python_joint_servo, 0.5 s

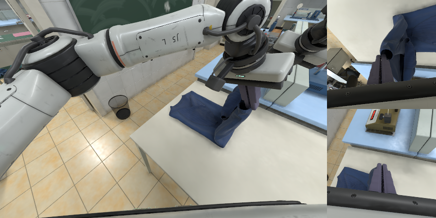R joints 125 72 -111 102 -106 76 70, 559 -462 1094, 56 -22 -80, -58 -79 -19, 3. L joints 98 -12 -77 77 -86 66 -140, 367 -287 1095, 1 -60 -80, 78 51 -37, 3. Torso joints 365. Base. Head -3 48. Camera 149 -4 1332, 67 -4 -74, -5 -100 0
right.servo_j([2.179, 1.265, -1.945, 1.786, -1.854, 1.318, 1.226])
right.gripper.move(0.003)
left.servo_j([1.709, -0.203, -1.345, 1.349, -1.495, 1.154, -2.450])
left.gripper.move(0.003)
torso.move(0.365)
base.move(0.000, 0.000, 0.000)
head.move(-0.054, 0.838)

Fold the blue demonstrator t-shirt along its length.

right.servo_j([2.193, 1.252, -1.967, 1.780, -1.848, 1.307, 1.231])
right.gripper.move(0.006)
left.servo_j([1.707, -0.197, -1.344, 1.350, -1.493, 1.155, -2.456])
left.gripper.move(0.005)
base.move(0.000, 0.000, -0.010)
